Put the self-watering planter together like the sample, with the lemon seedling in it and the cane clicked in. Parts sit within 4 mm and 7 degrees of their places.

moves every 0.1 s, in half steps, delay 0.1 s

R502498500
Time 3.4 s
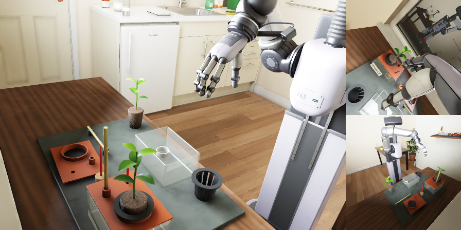C527 R529555394500600500426500432081t513490603i518589604m503590605r489590602e558502484

R502494500
R502480498e500482500
R502460498e500464500
R502442498e500448500
R502434498e502442500
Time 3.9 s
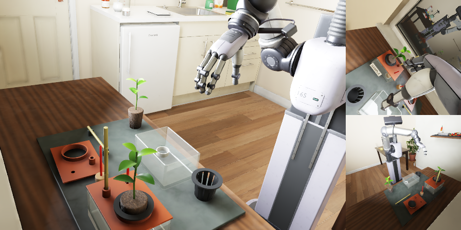C527 R529552394500600500426500432081t513490603i518589604m503590605r489590602e558498484

R502436500e502442500
R502444500e500444500
R502462500e498452500
hold
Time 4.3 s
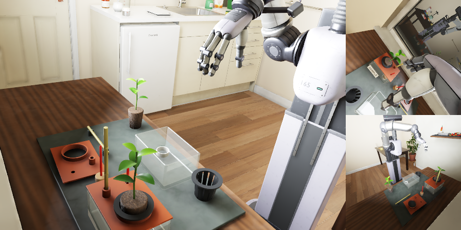C527 R529542394500600500426500432081t513490603i518589604m503590605r489590602e559489484

hold
hold
hold
B501499499
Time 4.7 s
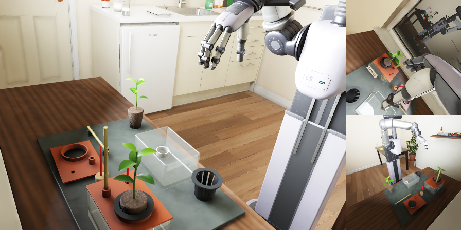C527 R529541394500600500426500432081t513490603i518589604m503590605r489590602e558487484

B509494493
B522486484
B534478475
B542473469
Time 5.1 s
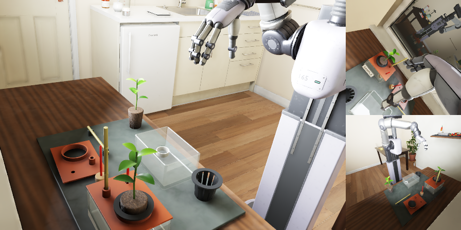C527 R521539397499600500424499435081t513490603i518589604m503590605r489590602e554487485

B544471467
B540474470
B530480477
B517489487
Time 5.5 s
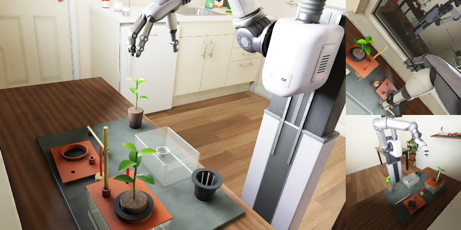C527 R488541405501600500418501443081t513490603i518589604m503590605r489590602e530487491

hold
hold
hold
hold
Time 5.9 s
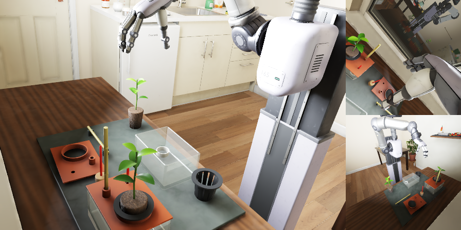C527 R488540406500600500418500443081t513490603i518589604m503590605r489590602e529487491

hold
hold
hold
hold
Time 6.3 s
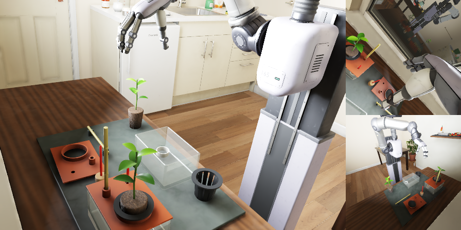C527 R487540406500600500418500443081t513490603i518589604m503590605r489590602e529487491

R502500498
R499510494495498497500
R497526485488498489500
R496548474478496481500e475518500
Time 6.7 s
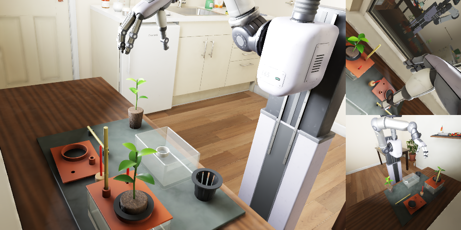C527 R487542405502600498418500443081t513490603i518589604m503590605r489590602e528488491

R494568466465496472500e465526500
R491582461455498465500e456536502
R485590460445502461500e447546506
R477594464438510459500e443554507
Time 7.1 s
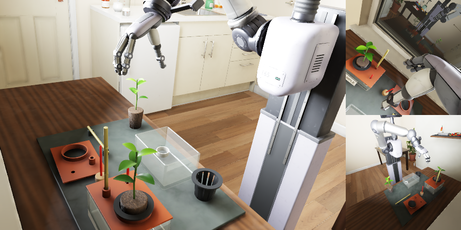C527 R486554398520595476419502441081t513490603i518589604m503590605r489590602e521493491

R467592474433518460500e442560509
R458590488433528462500
R448584502434536466500
R442578520441540472500e456562514
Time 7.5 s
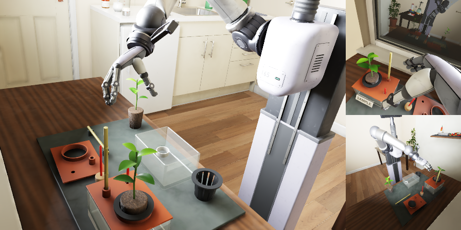C527 R481567394533577446414501449081t513490603i518589604m503590605r489590602e514501493

R441570532447542480500e462558514
R446560537458540486500e470550514
R457548537469534491500
R471534528481526494500
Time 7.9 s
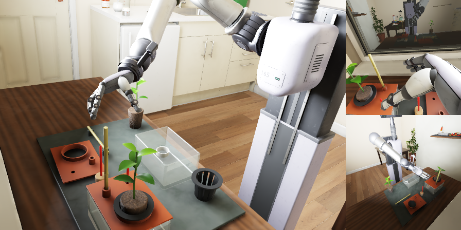C527 R471578399524552418404500471081t513490603i518589604m503590605r489590602e507512495

R484518517
hold
R500500502498502502500
hold
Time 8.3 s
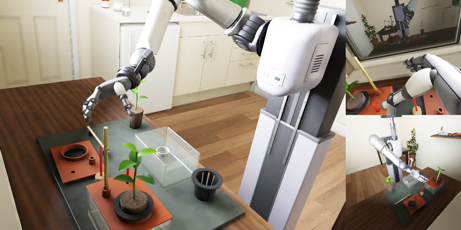C527 R468580401520549415403500478081t513490603i518589604m503590605r489590602e506513496

hold
R502498498500500500500
hold
Rt500501501i500499501m500498500r500498500
R503504505498508500500t500510501i500490501m500490500r500490500
R503512513496520499500t500511501i500488501m500488500r500488500
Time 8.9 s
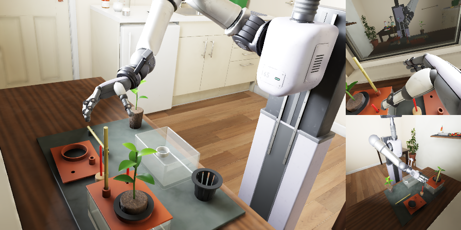C527 R468580401519548414402500479081t513492604i518586605m503587605r490587602e506514496

R504516519494532499500t500514501i500489500m500488500r500488500
R502518525494542501500t500506500i500497500m500497500r500495500
R502514527492546500500t500514500i500494500m500496500r500495500
R502512527492550500500t500503500i500496500m500495500r500496500
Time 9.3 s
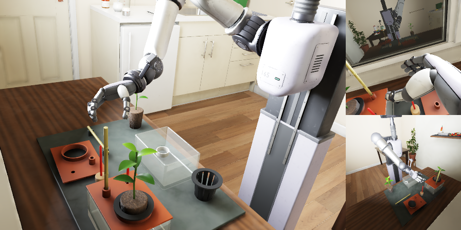C527 R468583404502544410400500498058t513505605i518576606m503577605r490576602e508510489

R502508525491550502500t500512500i500493500m500495500
R503508523493550503500t500497500i500499500
R505518524493550503500t500497500
R505532524491550502500
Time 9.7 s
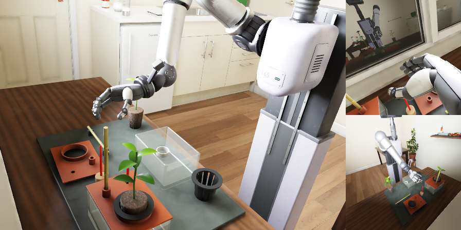C527 R467585408476540411403500526050t513509605i518571606m503572605r490572602e511509482

R501562523491548502500
R497590520493544505500
R490600506495534503500
R486588489497522503500
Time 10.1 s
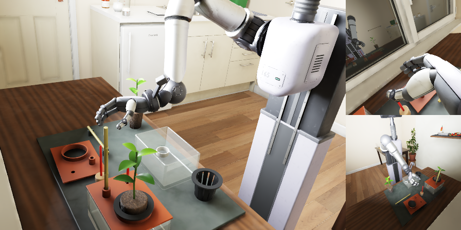C527 R465597412454536418413500549052t513507605i518572606m503572605r490572602e508520472

R488560483498512502500
hold
hold
hold
